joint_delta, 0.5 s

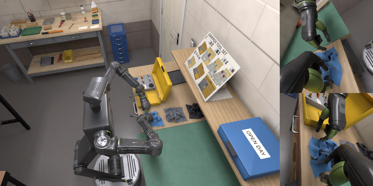R joints 84 14 -109 112 42 -52 64, 366 96 58, 0 0 -100, 59 81 0, 15, tips 15 26 124, 15 68 125, 6 43 74, -10 40 66, -21 39 59. L joints 94 69 -121 117 105 -34 -43, 372 219 59, 0 0 -100, -27 96 0, 15, tips 15 -25 124, 15 -68 125, 6 -43 74, -10 -40 66, -21 -39 60. Torso joints 423. Base. Camera 228 -790 1397, 8 68 -73, 98 -17 -6

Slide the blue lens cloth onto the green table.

R486500492484491517487499t500500500i500500499m500500500l500500500 L474488510479532496435501t500500500i500500500m500499500r500500500l501500500 B500500500
